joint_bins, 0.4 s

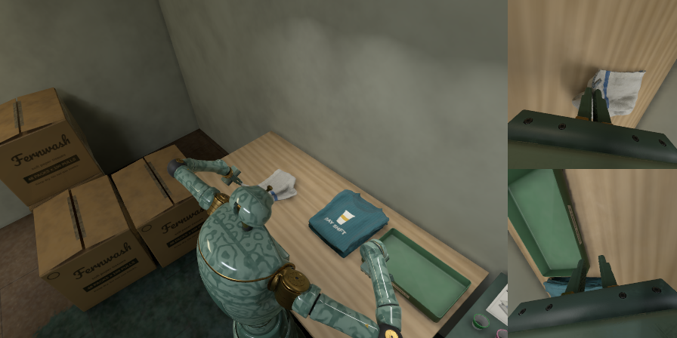R joints 70 68 -64 124 105 -106 -4, 439 -307 199, 25 0 -97, -97 -1 -25, 23. L joints 50 111 -80 108 108 -32 -89, 325 589 133, 44 0 -90, 90 0 44, 5. Torso joints 344. Base. Camera -204 -649 1428, 34 66 -67, 81 -57 -14

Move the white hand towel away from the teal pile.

128 128 128 128 128 128 128 54 129 121 100 110 144 141 92 12 128 128 128 128
